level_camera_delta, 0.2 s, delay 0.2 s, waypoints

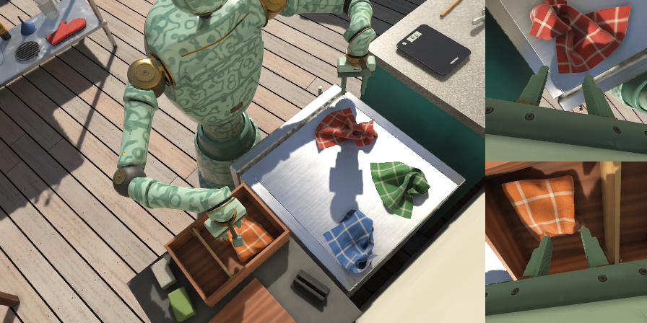R -145 1061 355, 0 100 0, -77 1 -63, 42. L 266 1026 816, 3 98 -19, -100 5 8, 50. Base. Camera 1177, -9 87 48, 99 10 0

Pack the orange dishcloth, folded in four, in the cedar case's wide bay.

R500555478501501498500 L500500501 B500500500
